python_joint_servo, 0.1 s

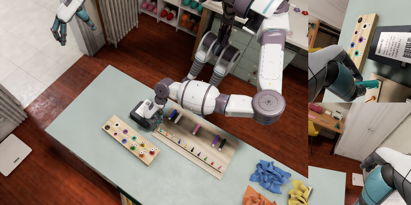R joints 95 46 -49 97 57 -104 47, 750 -291 587, 0 0 -100, 98 -20 0, 119, tips 21 -13 152, 30 130 154, 6 130 155. L joints 92 36 -102 107 48 -75 48, 650 95 130, -9 43 -90, -88 39 27, 2, tips 22 -42 153, 24 -74 155, 9 -56 79. Torso joints 550. Base. Camera 1027 415 1242, -35 -33 -87, -70 72 1
right.servo_j([1.660, 0.799, -0.864, 1.689, 0.997, -1.813, 0.812])
right.gripper.move(0.119)
right.move_thumb(0.021, -0.013, 0.152)
right.move_index(0.030, 0.130, 0.154)
right.move_middle(0.006, 0.130, 0.155)
left.servo_j([1.604, 0.620, -1.788, 1.859, 0.842, -1.313, 0.830])
left.gripper.move(0.002)
left.move_thumb(0.022, -0.042, 0.153)
left.move_index(0.024, -0.074, 0.155)
left.move_middle(0.009, -0.056, 0.079)
torso.move(0.550)
base.move(0.000, 0.000, 0.000)

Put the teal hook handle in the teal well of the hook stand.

right.servo_j([1.660, 0.800, -0.862, 1.690, 0.997, -1.813, 0.812])
left.servo_j([1.611, 0.461, -1.838, 1.756, 0.708, -1.535, 0.992])
left.gripper.move(0.000)
left.move_thumb(0.023, -0.051, 0.151)
left.move_index(0.025, -0.065, 0.153)
left.move_middle(0.009, -0.056, 0.080)
